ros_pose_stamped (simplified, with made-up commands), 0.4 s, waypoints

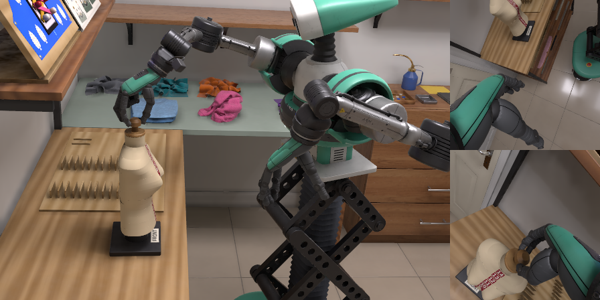R 582 40 369, 2 0 -100, 100 0 2, 24, tips 14 29 123, 24 67 125, 6 68 125, -10 43 56, -22 42 51. L 338 494 362, -23 27 -93, -60 72 36, 96, tips 15 12 123, 21 -106 124, 4 -106 125, -13 -107 122, -28 -104 102. Base. Camera 843 1387 910, -32 -85 -41, -94 33 6
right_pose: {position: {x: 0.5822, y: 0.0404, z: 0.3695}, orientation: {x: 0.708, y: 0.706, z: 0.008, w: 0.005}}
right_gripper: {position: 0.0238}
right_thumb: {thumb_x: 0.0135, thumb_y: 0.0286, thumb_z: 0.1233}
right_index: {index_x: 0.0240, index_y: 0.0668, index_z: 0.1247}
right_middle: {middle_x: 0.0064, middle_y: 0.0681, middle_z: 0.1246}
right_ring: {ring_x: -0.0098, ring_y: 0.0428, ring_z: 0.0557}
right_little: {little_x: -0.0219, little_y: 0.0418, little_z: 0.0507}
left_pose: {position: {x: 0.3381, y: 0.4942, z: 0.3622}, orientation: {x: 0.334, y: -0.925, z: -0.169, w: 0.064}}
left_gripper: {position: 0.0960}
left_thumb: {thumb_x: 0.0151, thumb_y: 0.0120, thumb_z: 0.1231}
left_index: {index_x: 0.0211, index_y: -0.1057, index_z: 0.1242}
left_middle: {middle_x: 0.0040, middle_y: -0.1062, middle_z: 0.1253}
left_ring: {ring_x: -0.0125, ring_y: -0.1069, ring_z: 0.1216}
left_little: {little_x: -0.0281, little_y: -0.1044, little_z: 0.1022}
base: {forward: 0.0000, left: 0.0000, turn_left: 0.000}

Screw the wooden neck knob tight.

right_pose: {position: {x: 0.5823, y: 0.0406, z: 0.3691}, orientation: {x: 0.789, y: 0.615, z: 0.007, w: 0.003}}
right_gripper: {position: 0.0085}
right_thumb: {thumb_x: 0.0245, thumb_y: 0.0556, thumb_z: 0.1133}
right_index: {index_x: 0.0216, index_y: 0.0540, index_z: 0.1208}
right_middle: {middle_x: 0.0057, middle_y: 0.0538, middle_z: 0.1195}
right_ring: {ring_x: -0.0101, ring_y: 0.0427, ring_z: 0.0557}
right_little: {little_x: -0.0213, little_y: 0.0409, little_z: 0.0514}
left_pose: {position: {x: 0.3383, y: 0.4944, z: 0.3620}, orientation: {x: 0.334, y: -0.925, z: -0.169, w: 0.064}}
base: {forward: 0.0001, left: 0.0001, turn_left: 0.000}
